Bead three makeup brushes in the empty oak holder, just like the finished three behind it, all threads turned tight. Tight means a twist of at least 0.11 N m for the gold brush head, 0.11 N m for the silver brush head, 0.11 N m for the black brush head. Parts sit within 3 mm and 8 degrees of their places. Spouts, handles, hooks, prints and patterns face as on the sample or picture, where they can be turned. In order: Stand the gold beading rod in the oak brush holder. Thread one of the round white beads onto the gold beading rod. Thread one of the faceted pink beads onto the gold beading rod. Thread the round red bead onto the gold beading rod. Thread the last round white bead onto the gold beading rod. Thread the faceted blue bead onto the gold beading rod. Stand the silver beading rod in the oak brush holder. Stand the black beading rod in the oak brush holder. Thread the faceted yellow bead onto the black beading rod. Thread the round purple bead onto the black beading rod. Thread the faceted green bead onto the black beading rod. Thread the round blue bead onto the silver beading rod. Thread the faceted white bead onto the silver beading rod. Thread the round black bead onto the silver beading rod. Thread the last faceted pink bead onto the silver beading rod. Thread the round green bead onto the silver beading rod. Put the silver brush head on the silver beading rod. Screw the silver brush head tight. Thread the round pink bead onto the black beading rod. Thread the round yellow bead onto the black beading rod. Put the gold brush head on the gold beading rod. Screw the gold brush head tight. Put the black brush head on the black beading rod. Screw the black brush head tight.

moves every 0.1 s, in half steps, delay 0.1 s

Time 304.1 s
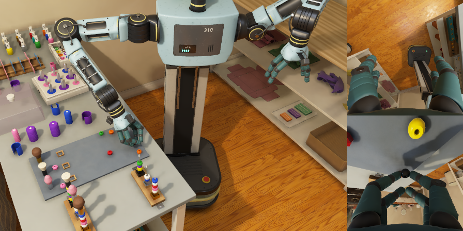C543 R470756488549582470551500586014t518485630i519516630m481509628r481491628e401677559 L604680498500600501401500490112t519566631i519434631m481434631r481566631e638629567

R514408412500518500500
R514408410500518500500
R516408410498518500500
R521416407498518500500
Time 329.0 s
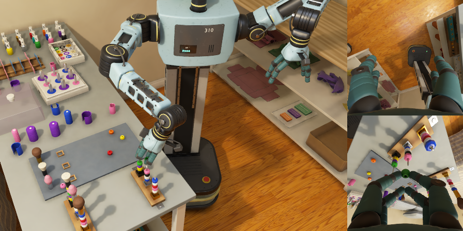C543 R480729445458590508483501401013t519487631i519516631m481506628r481492628e453668499 L605680498500600501401500490112t519566631i519434631m481434631r481566631e638629567

Ri501492497m500499500r500500501
R496502502498498500500t500503499i502495499m500503501r500497501
Ri502496499r500497501e502494500
R498500502i502495499
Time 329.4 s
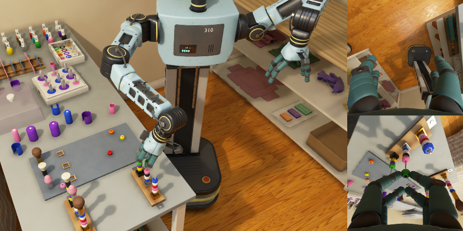C543 R480730444458591507484501401014t519486631i519516631m481508629r481491629e454669498 L604680498500600501401500490112t519566631i519434631m481434631r481566631e638629567

Ri502494498
Ri502494498
Ri502494498
Ri502494498
R496498502i502494498
Ri502494498
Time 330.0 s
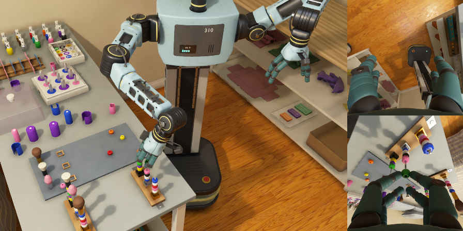C543 R480730444458591507485500401014t519486631i519516631m481509629r481490629e454668498 L605680498500600501401500490112t519566631i519434631m481434631r481566631e638629567

Ri502494498
Ri502494498
Ri502494498
Ri502494498
Ri502494498
R498504504i502494498
R498514504i502494498
R498522504i503494498
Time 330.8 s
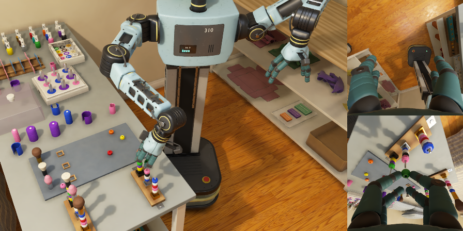C543 R479731444458591507485500401014t519486631i519516631m481509629r481490629e454668498 L605680498500600501401500490112t519566631i519434631m481434631r481566631e638629567

R498526504i503494498
R498530504i503494498
R498532502i503494498
R498526502t500501499i501497499
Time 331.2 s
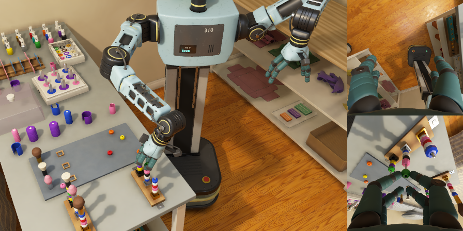C543 R479735444458591507485501401014t519486631i519516631m481509629r481490629e454671498 L605680498500600501401500490112t519566631i519434631m481434631r481566631e638629567

R498516502t500501500i500500501
Rt500498500i500502500m500502500r500498500
R500502502t500496500i500504500m500505500r500495500
Rt500492500i500507499m500509501r500492501
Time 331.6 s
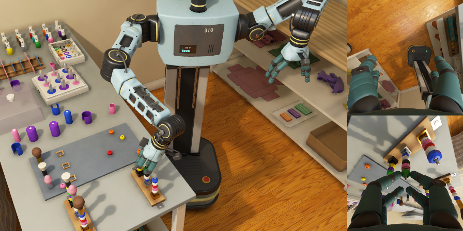C543 R479739444458591507484500401016t519486631i519518632m481510629r481489629e454673498 L605680498500600501401500490112t519566631i519434631m481434631r481566631e638629567

Rt500494500i500504499m500509501r500492501
Ri500501500m500507501r500494501
Rr500496501
R496484502500494500500t500497500i500503500m500506501r500494501
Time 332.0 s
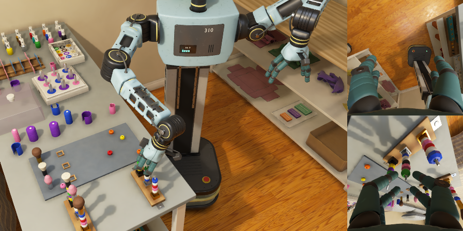C543 R479739444458591507485500401028t519478631i519522631m481519630r481481630e454673498 L605680498500600501401500490112t519566631i519434631m481434631r481566631e638629567

R492460502500480500500t500497500i500503500
R482442500500468500500
R468438499500460500500
R448446497500456500500e443466522
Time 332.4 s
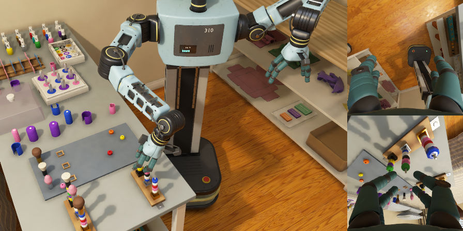C543 R478734444458591503495500400033t519476631i519525631m481524631r481476631e451670499 L605680498500600501401500490112t519566631i519434631m481434631r481566631e638629567

R432460496500454500500m500501500e433470530
R418474496500454502500
R408482498500454502500
R402486497500454500500
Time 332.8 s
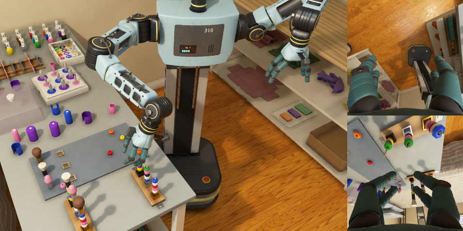C543 R467726442459591490523500403033t519475631i519525631m481525631r481475631e439664504 L605680498499600501401500490112t519566631i519434631m481434631r481566631e638629567

R400490497500454500500
R400490497500454500500
R402490497500454500500e436502556
R402490495500454500500
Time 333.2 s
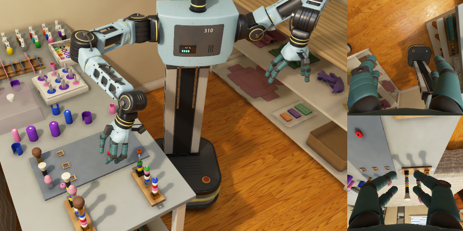C543 R450724441463591479550500413033t519475631i519525631m481525631r481475631e424664514 L604680498499600501401500490112t519566631i519434631m481434631r481566631e638629567

R404490497500454502500
R404490497500454502500
R406492497500454502500
R410496498500454500500
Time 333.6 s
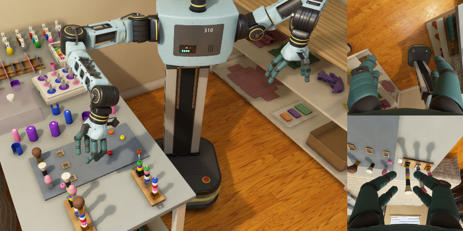C543 R432722440471591469573500431033t519475631i519525631m481525631r481475631e414666525 L604680498500600501401500490112t519566631i519434631m481434631r481566631e638629567

R414502498500454500500
R420508498500454500500
R426512500498454502500
R432520500498454502500
